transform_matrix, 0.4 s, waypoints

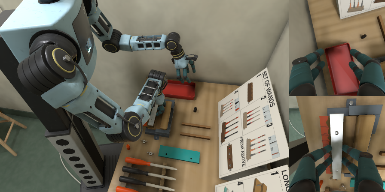R 331 24 60, -9 3 -100, 94 -32 -9, 22, tips 18 -19 131, 19 19 131, -19 19 131, -19 -19 131. L 537 173 131, 39 -13 -91, -54 -83 -11, 62, tips 19 39 131, 19 -39 131, -19 -39 131, -19 40 131. Base. Camera 276 -602 837, 1 69 -73, 99 -10 -7
right matrix: 0.321 0.943 -0.085 0.331 0.947 -0.320 0.027 0.024 -0.001 -0.090 -0.996 0.060; gripper: 0.022; thumb: 0.018 -0.019 0.131; index: 0.019 0.019 0.131; middle: -0.019 0.019 0.131; ring: -0.019 -0.019 0.131
left matrix: 0.745 -0.544 0.386 0.537 -0.539 -0.832 -0.133 0.173 0.394 -0.109 -0.913 0.131; gripper: 0.062; thumb: 0.019 0.039 0.131; index: 0.019 -0.039 0.131; middle: -0.019 -0.039 0.131; ring: -0.019 0.040 0.131
base: 0.000 0.000 0.000

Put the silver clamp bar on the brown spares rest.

right matrix: 0.320 0.943 -0.085 0.331 0.947 -0.319 0.026 0.024 -0.002 -0.089 -0.996 0.082; gripper: 0.007; thumb: 0.018 -0.012 0.129; index: 0.019 0.007 0.127; middle: -0.019 0.006 0.127; ring: -0.019 -0.008 0.127
left matrix: 0.745 -0.544 0.386 0.537 -0.539 -0.832 -0.132 0.173 0.393 -0.109 -0.913 0.131; gripper: 0.063; thumb: 0.019 0.040 0.130; ring: -0.019 0.040 0.130
